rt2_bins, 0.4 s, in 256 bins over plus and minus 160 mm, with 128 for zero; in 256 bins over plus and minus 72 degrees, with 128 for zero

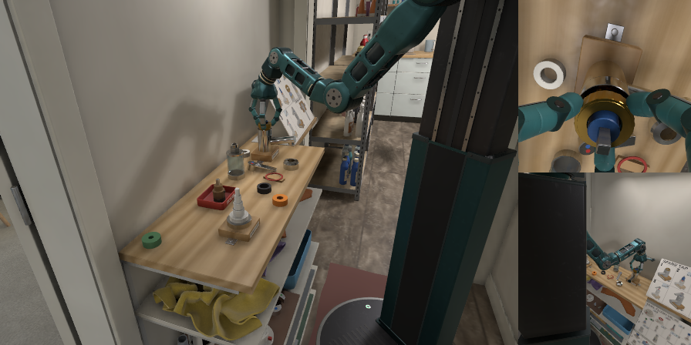R 233 -511 1033, 1 -1 -100, -43 90 -1, 42, tips 0 -29 152, 25 14 152, -26 15 152. Base. Camera 756 524 1381, -39 -82 -43, -90 44 -3

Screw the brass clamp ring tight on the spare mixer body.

0 128 128 128 128 128 129 197 128 109 136 149 140 139 105 141 140 128 128 128
